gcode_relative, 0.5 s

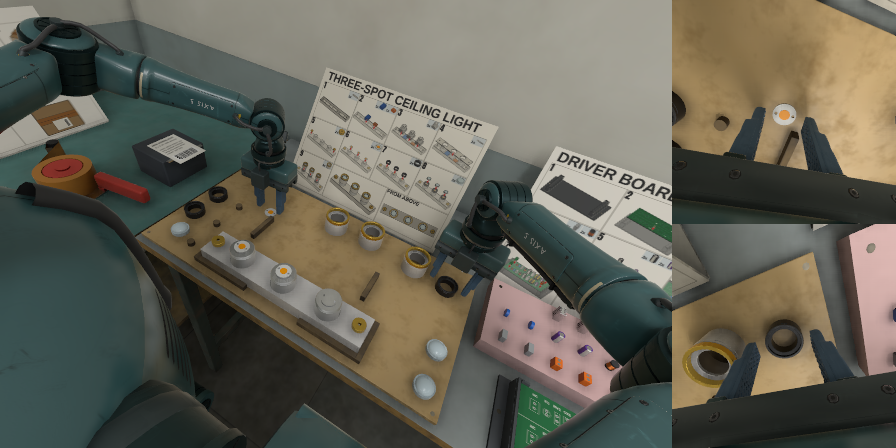R 549 -270 32, 0 0 -100, -14 -99 0, 57. L 513 154 27, 1 0 -100, 10 -100 0, 42. Base. Camera 87 -194 512, 66 28 -70, 49 -86 13

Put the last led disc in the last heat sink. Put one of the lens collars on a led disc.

T1 G91 G1 X-0.2 Y-0.2 Z-12.7
T2 G91 G1 X-0.1 Y-0.3 Z-12.9
